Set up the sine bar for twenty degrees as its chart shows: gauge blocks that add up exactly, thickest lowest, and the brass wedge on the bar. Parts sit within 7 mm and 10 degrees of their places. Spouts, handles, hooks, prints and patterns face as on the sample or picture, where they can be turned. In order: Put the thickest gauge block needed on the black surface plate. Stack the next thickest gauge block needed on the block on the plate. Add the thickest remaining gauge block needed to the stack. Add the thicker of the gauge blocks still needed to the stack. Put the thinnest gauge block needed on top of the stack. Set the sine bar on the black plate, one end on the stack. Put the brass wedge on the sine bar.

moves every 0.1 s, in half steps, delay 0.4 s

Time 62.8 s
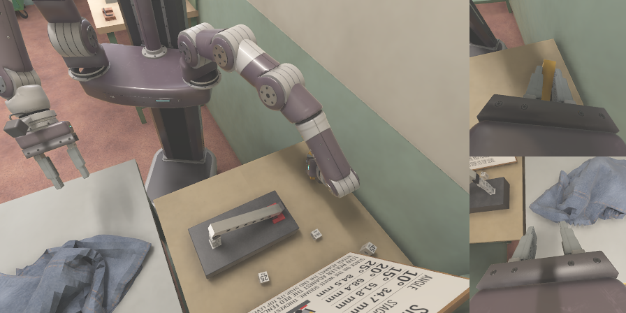C554 R411626319535574443414500449046e385530397 L571662369504565576600500495022e528585367

L449472437490536507500
L448474436490536507500
L445474436490536507500
L445474436489536509500
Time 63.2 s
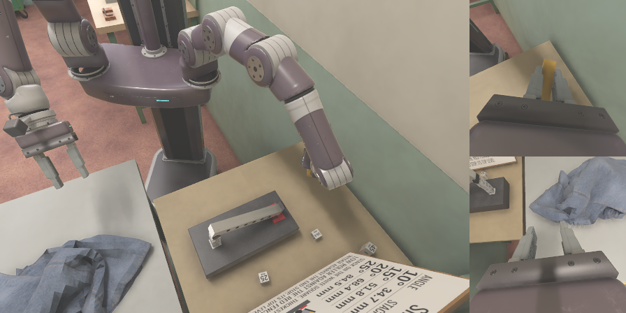C554 R411626319535574443414500449046e385530397 L563649359518570569596503473022e517570365

L446474437489536509500
L446474437490536507500
L445474436490536507500
L445474436490536507500
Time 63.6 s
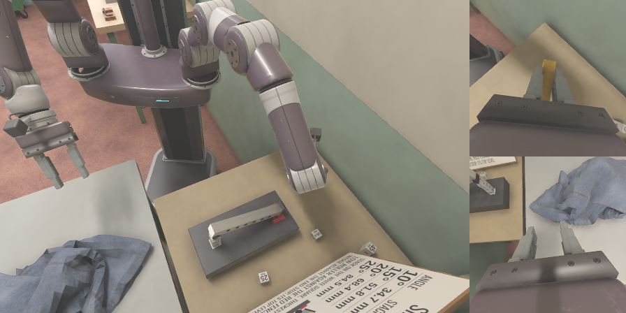C554 R411626319535574443414500449046e385530397 L553645346531576557585505448022e506563363

L446476437489536506500
L449476440489534506500
L455482451492530506500
L464488463493522504500
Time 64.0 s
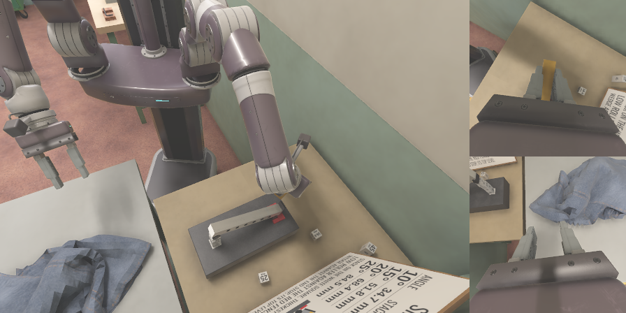C554 R411626319535574443414500449046e385530397 L542640332539582541568504427022e497558363

L480504478494512503500
L490512490499506501500
L496510499
L499500501
